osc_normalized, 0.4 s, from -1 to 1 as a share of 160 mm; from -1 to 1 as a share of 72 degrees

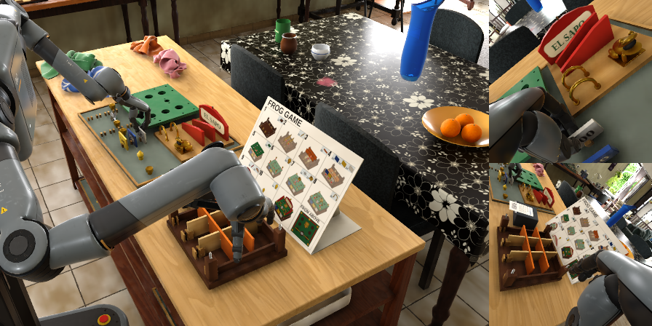R 536 -427 282, -1 1 -100, 56 83 0, 96, tips 17 -13 122, 29 106 123, 6 107 125, -18 107 121. L 392 450 56, -15 -5 -99, -94 -30 16, 1, tips 17 -40 123, 24 -57 124, 6 -57 124, -13 -40 61. Base. Camera 326 -1125 983, 23 78 -58, 96 -29 -1

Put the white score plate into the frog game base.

[0.000, 0.000, 0.000, 0.000, 0.000, 0.000, -1.00, 0.000, 0.000, 0.000, 0.000, 0.000, 0.000, 0.000, 0.000, 0.000, 0.000, 0.000, 0.000, -0.002, 0.004, 0.163, 0.000, 0.000, 0.000, 0.99, 0.000, 0.000, 0.000, 0.000, 0.000, 0.000, 0.000, 0.000, 0.000, 0.000, 0.000, -0.012, 0.000, 0.000, 0.000]
